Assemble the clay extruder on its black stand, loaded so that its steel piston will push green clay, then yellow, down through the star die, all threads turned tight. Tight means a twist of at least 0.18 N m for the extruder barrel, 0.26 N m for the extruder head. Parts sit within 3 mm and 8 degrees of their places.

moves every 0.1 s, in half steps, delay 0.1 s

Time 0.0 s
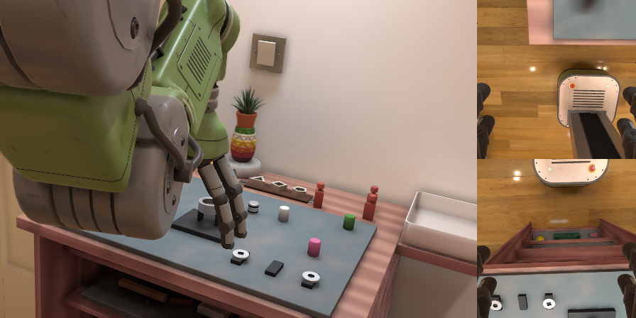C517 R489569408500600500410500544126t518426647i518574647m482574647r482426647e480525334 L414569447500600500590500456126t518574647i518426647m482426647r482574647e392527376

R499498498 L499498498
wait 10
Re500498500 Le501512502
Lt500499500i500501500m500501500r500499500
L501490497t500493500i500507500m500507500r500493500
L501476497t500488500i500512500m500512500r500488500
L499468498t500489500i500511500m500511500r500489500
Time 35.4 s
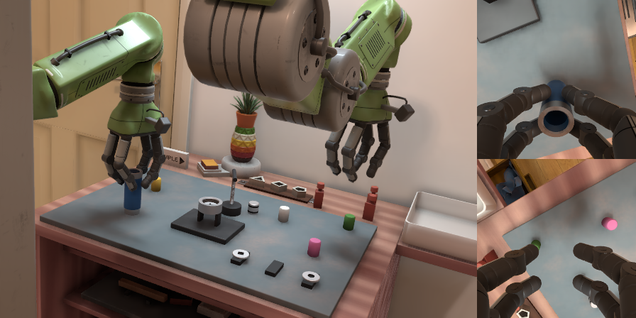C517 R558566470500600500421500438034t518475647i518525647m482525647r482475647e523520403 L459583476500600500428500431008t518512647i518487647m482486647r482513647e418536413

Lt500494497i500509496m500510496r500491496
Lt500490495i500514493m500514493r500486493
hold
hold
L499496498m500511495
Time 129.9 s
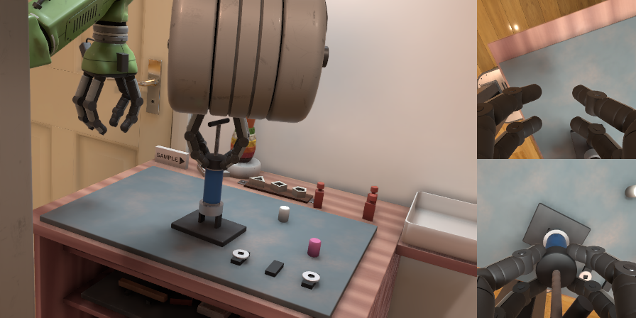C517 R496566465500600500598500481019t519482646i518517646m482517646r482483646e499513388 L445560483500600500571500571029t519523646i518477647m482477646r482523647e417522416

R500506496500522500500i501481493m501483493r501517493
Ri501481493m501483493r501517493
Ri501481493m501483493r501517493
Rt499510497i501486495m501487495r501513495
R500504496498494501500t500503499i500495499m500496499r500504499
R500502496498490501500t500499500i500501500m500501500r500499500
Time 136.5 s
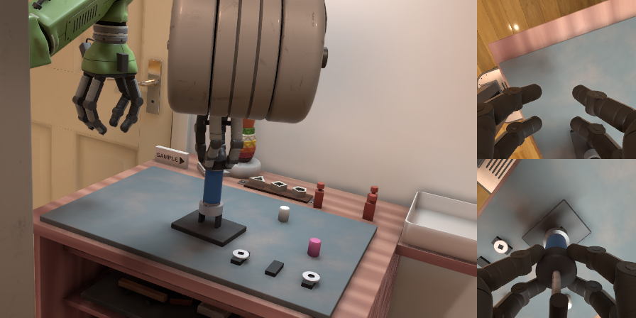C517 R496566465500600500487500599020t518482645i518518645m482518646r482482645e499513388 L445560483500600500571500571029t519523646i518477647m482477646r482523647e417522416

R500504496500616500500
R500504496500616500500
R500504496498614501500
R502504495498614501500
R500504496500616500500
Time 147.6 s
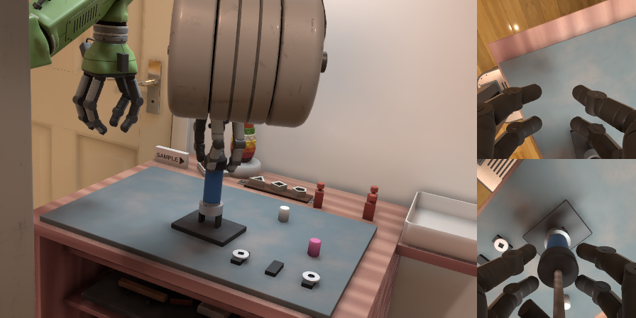C517 R496566465500600500447500585039t519473646i518528647m482527646r482473646e499517389 L445560483500600500571500571029t519523646i518477647m482477646r482523647e417522416

Re500546509
hold
Re499544507
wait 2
R501500497500504500500t500502500i500497500m500498500r500502500
R501500497500508500500t500508500i500491500m500492500r500508500
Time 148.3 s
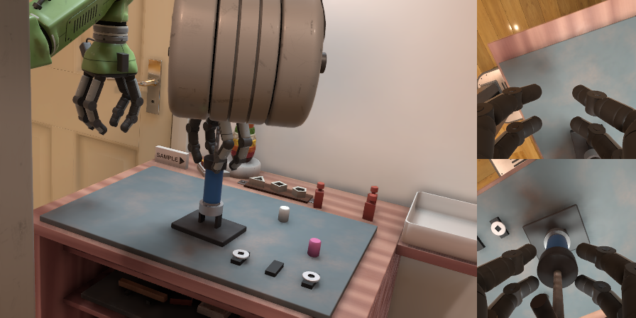C517 R496566465500600500438500579038t519473646i518527647m482527646r482473646e499517389 L445560483500600500571500571029t519523646i518477647m482477646r482523647e417522416

R501500497500510500500t500511500i500488500m500489500r500511500
R499498498502510499500t500505500i500495500m500495500r500505500
R501498497502512499500t500503499i500492498m500493498r500507498
R501500497500514500500t500510495i500482492m500483493r500516493
R501500497500520500500t500518492i500473487m500473487r500526488
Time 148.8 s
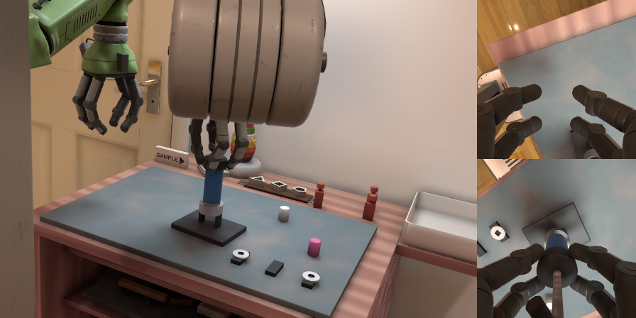C517 R496566465500600500447500585021t519482646i518519646m482520646r482482646e499517389 L445560483500600500571500571029t519523646i518477647m482477646r482523647e417522416

R501498497500526500500i500474487m500473487r500525488
R500500496500532500500t499514494m500475489
R500504496500536500500i500476489m500476489
R500508496500538500500
R500510496500538500500
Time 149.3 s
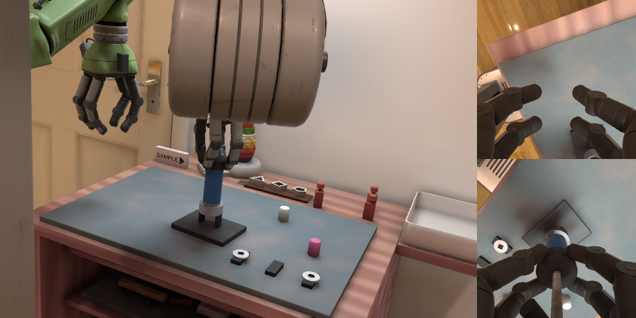C517 R496567465500600500472500596017t519485645i518517645m482518645r482483645e499515389 L445560483500600500571500571029t519523646i518477647m482477646r482523647e417522416

R503510496500532500500
R503512496500524500500
R501512497500518500500
R500512496498518501500
R500512496498518501500
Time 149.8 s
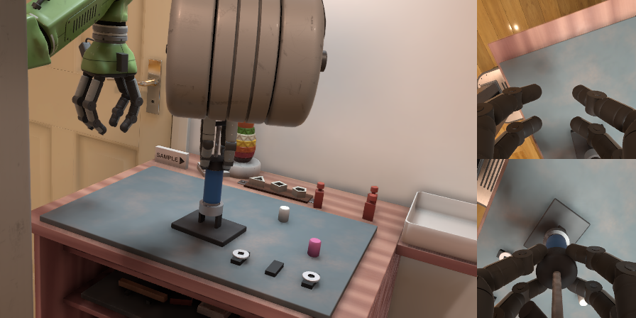C517 R496567465500600501492499600017t519484644i518517645m482517645r482483645e499514389 L445560483500600500571500571029t519523646i518477647m482477646r482523647e417522416

R500512496500518500500
R502514495500518500500
R500514496500518500500
R499498498500494500500
hold
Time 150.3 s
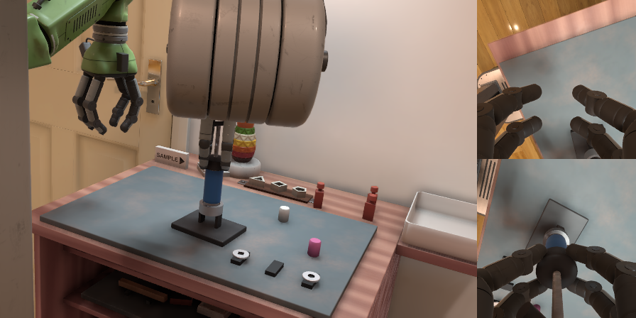C517 R496567465500600501500499600017t519484645i518517645m482517645r482484645e499514388 L445560483500600500571500571029t519523646i518477647m482477646r482523647e417522416

R499500498
Rm500479490
R499500498500502500500
R499506498500504500500
R499514498500506500500
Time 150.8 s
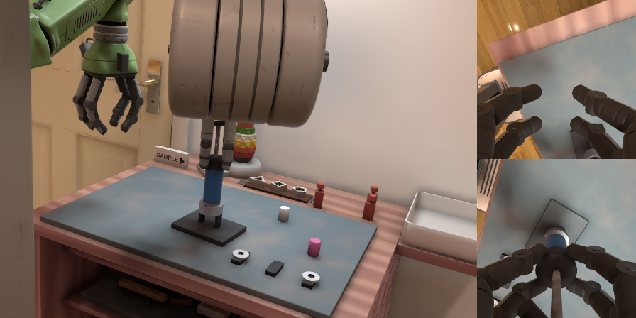C517 R496567465500600501499499600017t520484645i518517645m482516644r482483645e499514388 L445560483500600500571500571029t519523646i518477647m482477646r482523647e417522416

R499518498500510500500
R499520498500514500500
R499520498498516501500
R499520498498518501500
R499520498498518501500
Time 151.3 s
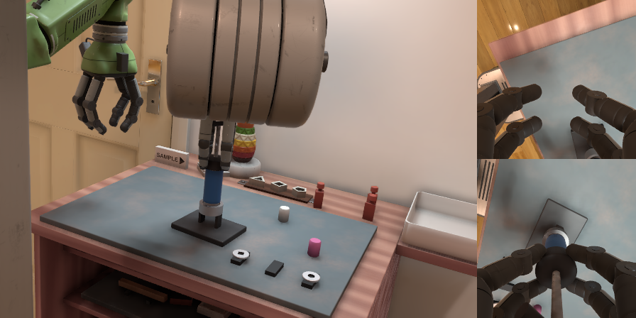C517 R496567465500600501507499600019t520482645i518517645m482516644r482483644e499514389 L445560483500600500571500571029t519523646i518477647m482477646r482523647e417522416

hold
hold
R498512496t499513495i500481492m500484493r500517493
R498506496t500504498i500493498m500494498r500506498
R496502497t500499500i500500501m500501500r500499500
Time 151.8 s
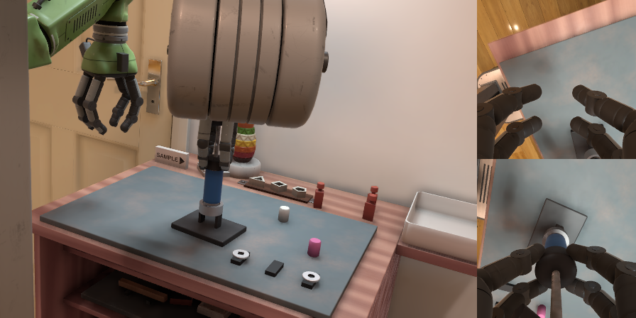C517 R496567465501600501510499599020t520481645i518518645m482516644r482484644e499513389 L445560483500600500571500571029t519523646i518477647m482477646r482523647e417522416

R498500496t500499500i500501500r500499500
R498498496t500499500i500502500m500501500r500498500
R498498496t500498500i500502499m500502500r500498500
R498492496t499494500i500506499m500506500r500494500
R499482498t499487500i500514500m500515501r500485501
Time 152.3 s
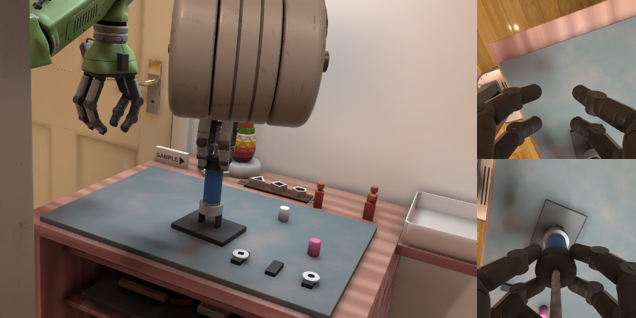C517 R496566465500600500513500599029t520477645i518522645m482520644r482479645e499513388 L445560483500600500571500571029t519523646i518477647m482477646r482523647e417522416

R504464498t499486501i500517501m500520502r500482502
R514454497i500512501m500514502r500487502
R541466491r500494501
R568484488m500501500
R585496485t500499500
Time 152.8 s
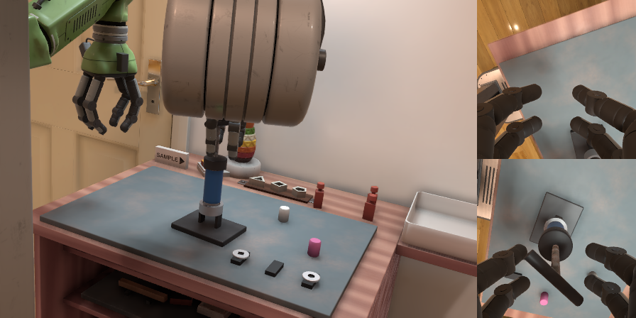C517 R504559464500600501513499599058t519464646i518537646m482537646r482463647e501509388 L445560483500600500571500571029t519523646i518477647m482477646r482523647e417522416

R586498487
R580498488
R569498489499500498500
R548498492
R528498494
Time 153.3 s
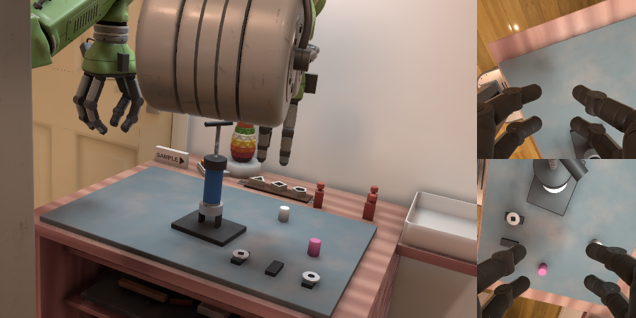C517 R523558462500600500513500599058t519463646i518537646m482537646r482463647e506509388 L445560483500600500571500571029t519523646i518477647m482477646r482523647e417522416

R511498496
hold
hold
hold
hold
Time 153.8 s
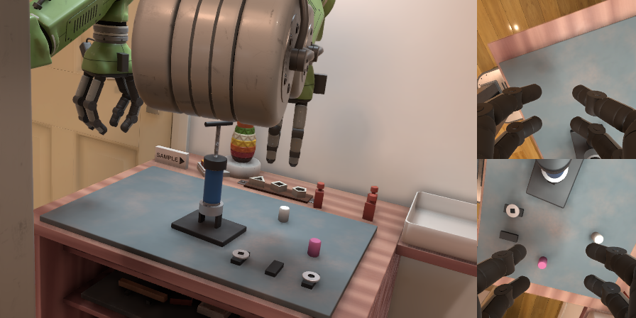C517 R525558462500600500513500599058t519463646i518537646m482537646r482463647e507509388 L445560483500600500571500571029t519523646i518477647m482477646r482523647e417522416

R499500498
hold
hold
hold
hold
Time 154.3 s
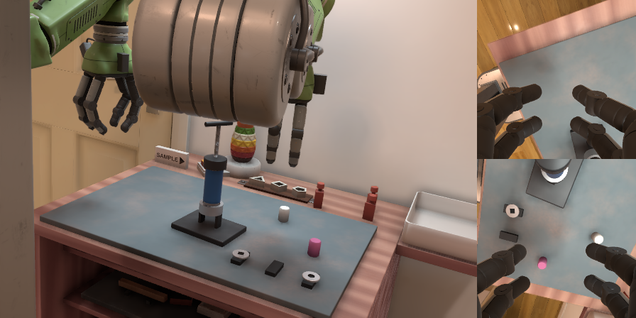C517 R525558462500600500513500599058t519463646i518537646m482537646r482463647e507509388 L445560483500600500571500571029t519523646i518477647m482477646r482523647e417522416

done
